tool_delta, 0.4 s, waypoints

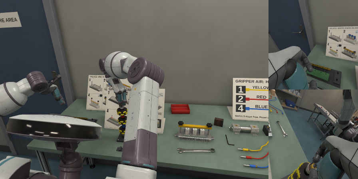R -115 537 997, 0 100 0, 42 0 -91, 11, tips 24 36 133, 26 81 135, 8 54 91. L -478 520 1026, 32 93 17, 47 0 -88, 15, tips 24 -33 133, 26 -83 136, 9 -54 93. Base. Camera 798, -3 41 91, 100 6 0

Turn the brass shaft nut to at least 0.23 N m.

R501503499501500405499t500500500i501500501m500500501 L499500499500500500501t500501500i500500500m500500499 B500501499
